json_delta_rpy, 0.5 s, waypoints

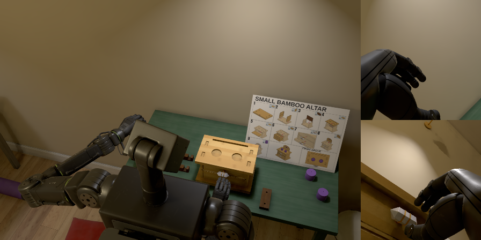R 427 -102 111, 99 1 -12, 12 -12 99, 27, tips 12 19 104, 17 59 105, 3 59 105, -10 60 102, -23 61 92. L 510 272 266, 66 -24 -71, -67 24 -70, 43, tips 12 -11 104, 18 -67 105, 3 -67 105, -10 -67 102, -24 -69 92. Base. Camera -415 -268 1342, 66 25 -70, 30 -95 -6

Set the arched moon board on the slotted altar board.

{"right": {"position": {"x": -4.1, "y": -55.5, "z": 24.2}, "rotation": {"roll": -6.2, "pitch": -1.2, "yaw": 14.7}, "grip": 0.45, "thumb": {"thumb_x": 0.0, "thumb_y": -6.2, "thumb_z": 0.0}, "index": {"index_x": 0.0, "index_y": 6.3, "index_z": 0.0}, "middle": {"middle_x": 0.0, "middle_y": 6.3, "middle_z": 0.0}, "ring": {"ring_x": 0.0, "ring_y": 5.8, "ring_z": 0.0}, "little": {"little_x": 0.0, "little_y": 5.9, "little_z": 0.0}}, "left": {"position": {"x": 19.5, "y": 14.8, "z": -39.1}, "rotation": {"roll": -9.8, "pitch": 5.1, "yaw": 13.8}, "grip": 0.40, "thumb": {"thumb_x": 0.5, "thumb_y": -9.2, "thumb_z": -1.0}, "index": {"index_x": 0.0, "index_y": 5.5, "index_z": 0.0}, "middle": {"middle_x": 0.5, "middle_y": 3.9, "middle_z": -0.5}, "ring": {"ring_x": 0.0, "ring_y": 7.2, "ring_z": 0.0}, "little": {"little_x": 0.0, "little_y": 6.7, "little_z": 0.0}}, "base": {"forward": -0.1, "left": 0.1, "turn_left": 0.0}}
